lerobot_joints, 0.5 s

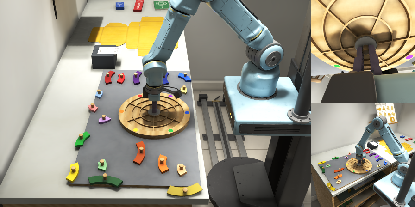R joints -20 39 -2 117 -4 28 9, 490 141 52, 0 0 -100, 0 -100 0, 12. Torso joints 520. Base. Camera 462 1224 859, 2 -81 -58, -100 -2 0
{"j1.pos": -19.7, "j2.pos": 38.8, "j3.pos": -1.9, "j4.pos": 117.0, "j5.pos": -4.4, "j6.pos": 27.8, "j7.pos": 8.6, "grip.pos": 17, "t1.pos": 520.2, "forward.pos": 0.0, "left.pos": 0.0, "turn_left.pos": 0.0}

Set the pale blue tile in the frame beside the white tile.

{"j1.pos": -19.9, "j2.pos": 38.7, "j3.pos": -2.0, "j4.pos": 117.0, "j5.pos": -4.4, "j6.pos": 28.0, "j7.pos": 8.7, "grip.pos": 38, "t1.pos": 520.2, "forward.pos": 0.0, "left.pos": 0.0, "turn_left.pos": 0.0}
